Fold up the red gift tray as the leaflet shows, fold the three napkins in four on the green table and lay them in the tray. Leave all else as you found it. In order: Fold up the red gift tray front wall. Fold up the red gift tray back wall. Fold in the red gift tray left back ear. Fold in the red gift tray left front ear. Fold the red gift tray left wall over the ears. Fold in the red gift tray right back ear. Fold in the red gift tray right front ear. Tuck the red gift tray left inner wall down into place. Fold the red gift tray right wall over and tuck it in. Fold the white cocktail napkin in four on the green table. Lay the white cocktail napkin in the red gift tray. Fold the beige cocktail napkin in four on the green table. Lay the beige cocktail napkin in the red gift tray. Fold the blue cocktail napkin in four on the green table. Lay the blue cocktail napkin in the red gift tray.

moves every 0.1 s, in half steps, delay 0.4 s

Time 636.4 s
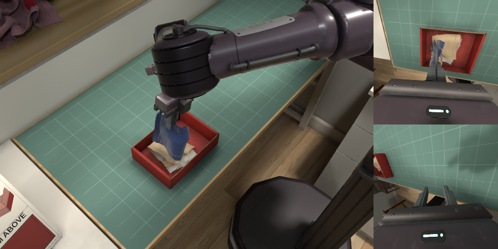C552 R602719514464585460556553563039e683629504 L491706405488598487566517573003e500597352

L508516511488500509500
L509516509490500510500
L510518510490500510500
L510518507490500510500
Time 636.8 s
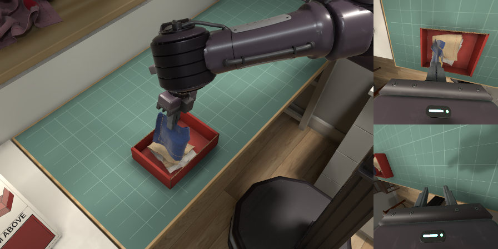C552 R602719514464585460556553563039e683629504 L492708407483597481564526572003e499599360

L511520508490500510500
L510520510491500509500
L511522508492500507500
L511522508492500507500
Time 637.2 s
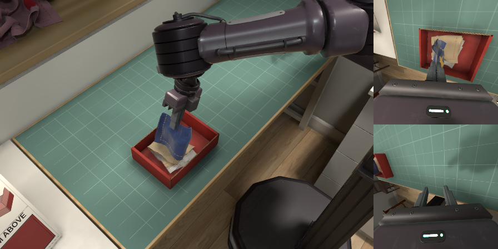C552 R602719514464585460556553563039e683629504 L494712410477594474562535570003e499602368

L511524508492500507500
L512526511494500506500
L512526511495500504500
L512526511495500504500
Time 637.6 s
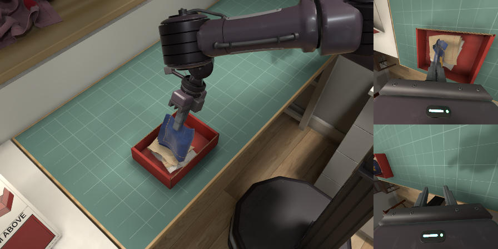C552 R602719514464585460556553563039e683629504 L496717412471590467560544567003e501607378

L513526509
L511526508498500504500
L511526508
L512524511499500502500
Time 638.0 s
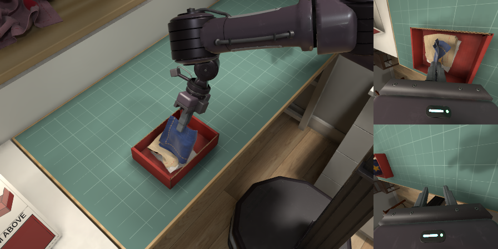C552 R602719514464585460556553563039e683629504 L499723415467587463558550565003e505613387

L510524510499500502500
L510524507
L508520506
L507518504
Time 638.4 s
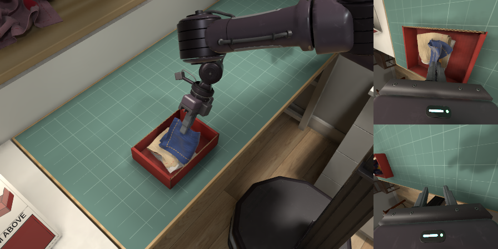C552 R602719514464585460556553563039e683629504 L502729418465585461557552564003e510619395

L504514502501500498500
L504510502
L501506498503500499500
hold
